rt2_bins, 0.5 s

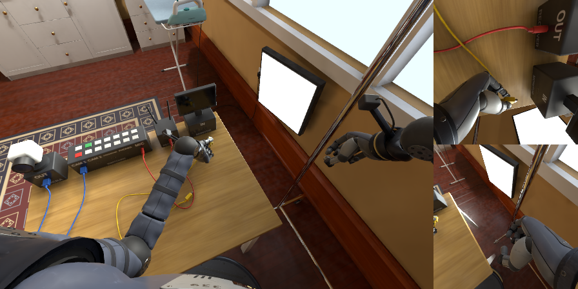R 475 -232 1003, -13 51 -85, 88 -33 -34, 11, tips 17 28 106, 17 66 108, 6 43 74, -10 40 66, -22 39 59. L 601 135 815, 89 -30 -33, 28 -21 94, 0, tips 10 -35 126, 16 -55 127, 6 -43 65, -10 -42 58, -22 -40 53. Base. Head 12 53. Camera 143 -16 1450, 58 15 -80, 21 -98 -2

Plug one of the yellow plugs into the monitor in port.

0 128 128 128 128 128 128 225 128 128 128 128 128 128 128 128 128 128 128 128 128 128 128 115 126 129 194 156 116 255 128 128 128 128 128 128 128 127 127 128 127 127 128 127 127 128 128 128 128 128
